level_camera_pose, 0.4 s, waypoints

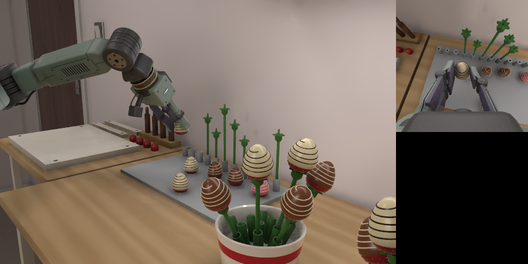R -53 208 947, 43 75 50, 75 0 -66, 31. Base. Camera 358, 0 24 97, 100 1 0
R487552487543575550575500434031 B500500500

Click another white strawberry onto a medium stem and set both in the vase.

R500537499544574550575500434027
